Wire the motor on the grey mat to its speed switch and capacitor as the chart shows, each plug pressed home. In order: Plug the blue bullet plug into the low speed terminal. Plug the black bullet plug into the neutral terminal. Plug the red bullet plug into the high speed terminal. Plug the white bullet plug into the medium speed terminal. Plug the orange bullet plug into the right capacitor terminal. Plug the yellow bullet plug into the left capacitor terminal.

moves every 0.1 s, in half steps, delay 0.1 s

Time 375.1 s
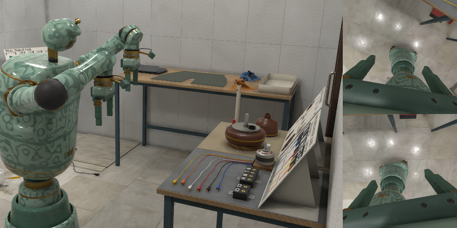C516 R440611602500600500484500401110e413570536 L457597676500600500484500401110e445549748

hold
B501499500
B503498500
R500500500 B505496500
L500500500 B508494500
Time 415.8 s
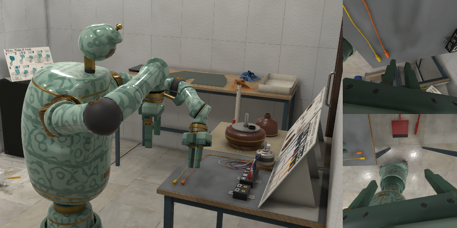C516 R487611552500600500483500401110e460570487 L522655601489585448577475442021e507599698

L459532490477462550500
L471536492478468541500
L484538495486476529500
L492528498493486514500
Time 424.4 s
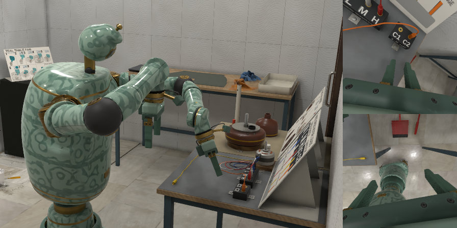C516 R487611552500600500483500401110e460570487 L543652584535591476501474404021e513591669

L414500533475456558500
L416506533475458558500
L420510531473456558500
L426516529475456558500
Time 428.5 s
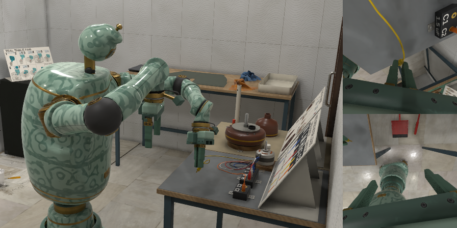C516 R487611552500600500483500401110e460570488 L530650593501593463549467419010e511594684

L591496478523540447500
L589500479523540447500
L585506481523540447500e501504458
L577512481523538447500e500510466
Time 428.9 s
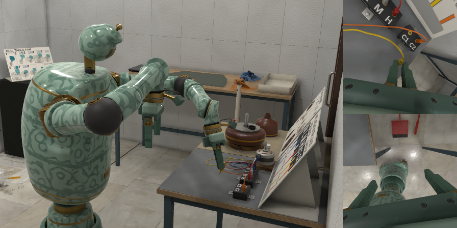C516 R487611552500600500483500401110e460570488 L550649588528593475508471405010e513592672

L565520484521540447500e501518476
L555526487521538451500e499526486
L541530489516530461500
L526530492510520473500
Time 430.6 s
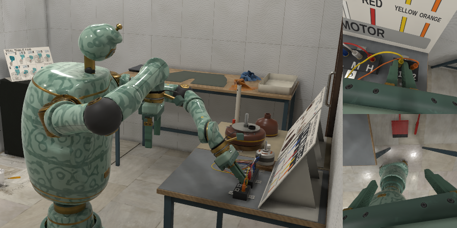C516 R487611552500600500483500401110e460570488 L569659583562575475463500407010e513600664

L498514500
L500518500
L500518500
L500522500
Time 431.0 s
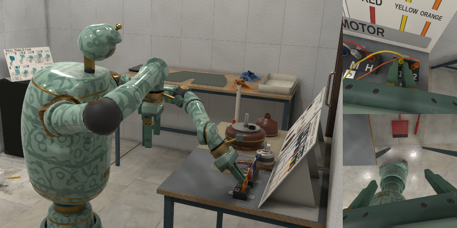C516 R486610553500600500483500401110e460570488 L569660583563574475463500407010e513601664

L500524500
hold
L498512500
L498508500
L498504500
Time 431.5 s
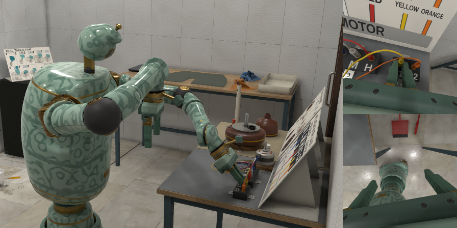C516 R486611553500600500483500401110e460570488 L569661583563574475463500407010e512602664

L498498500
hold
L498496500
hold
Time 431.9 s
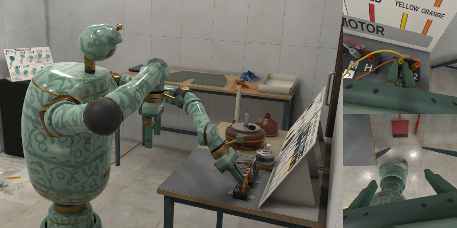C516 R487611552500600500483500401110e460570487 L569661583562575475463500407010e513602664

hold
L498496500500500500511
hold
hold
hold
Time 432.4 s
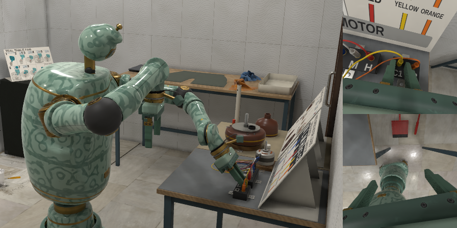C516 R487610552500600500483500401110e460570488 L568661583562575475463500407021e513602664

L496496502
L482480507
L467464514
L453450519e504462530
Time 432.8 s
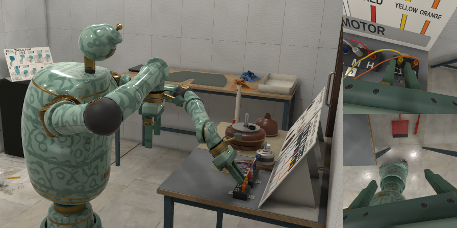C516 R487611552500600500483500401110e460570488 L566658584562575475463500407021e513601665

L443442522500500500524e502454534
L428430528e498448540
L420424531500500500540
L420426531500500500540
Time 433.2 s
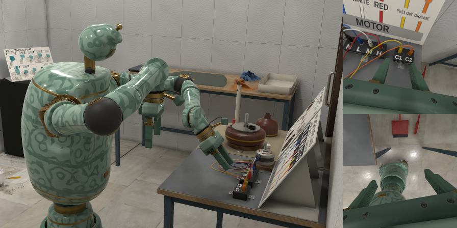C516 R487611552500600500483500401110e460570487 L553644589562574475463500407060e513591674

L435444526502498502516
L463468514
hold
hold
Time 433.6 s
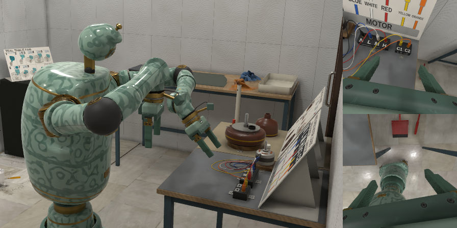C516 R487611552500600500483500401110e460570487 L542634594562574475463500407090e512582679

hold
hold
hold
hold
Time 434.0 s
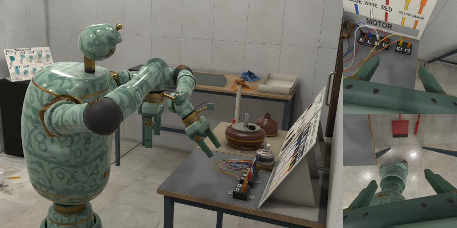C516 R487611552500600500483500401110e460570488 L542635594562575476463500407090e512582679

hold
hold
hold
hold
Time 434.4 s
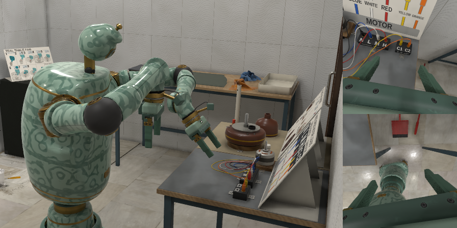C516 R487611552500600500483500401110e460570488 L542635594562575476463500407090e512582679

done
